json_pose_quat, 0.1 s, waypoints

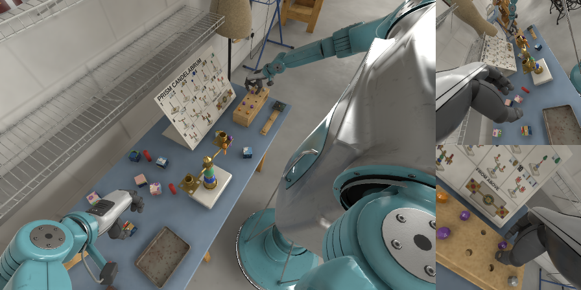R 463 -474 86, 0 0 -100, 100 -3 0, 17, tips 15 24 124, 15 70 125, 7 43 74. L 401 339 363, 0 0 -100, -33 94 0, 40, tips 15 -19 124, 24 -74 126, 6 -74 125. Base. Camera 145 347 875, 31 -46 -83, -85 -52 -3
{"right": {"position": [0.463, -0.474, 0.086], "rotation": [0.002, 0.718, 0.696, 0.001], "gripper": 0.017, "thumb": [0.015, 0.024, 0.124], "index": [0.015, 0.070, 0.125], "middle": [0.007, 0.043, 0.074]}, "left": {"position": [0.401, 0.339, 0.363], "rotation": [0.002, 0.170, -0.986, -0.001], "gripper": 0.040, "thumb": [0.015, -0.019, 0.124], "index": [0.024, -0.074, 0.126], "middle": [0.006, -0.074, 0.125]}, "base": [0.000, 0.000, 0.000]}

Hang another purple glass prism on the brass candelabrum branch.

{"right": {"rotation": [0.000, 0.714, 0.700, -0.001], "gripper": 0.013, "thumb": [0.015, 0.029, 0.124], "index": [0.015, 0.066, 0.125]}, "left": {"position": [0.401, 0.340, 0.363], "rotation": [0.002, 0.165, -0.986, -0.004], "thumb": [0.015, -0.020, 0.124], "middle": [0.006, -0.073, 0.125]}}
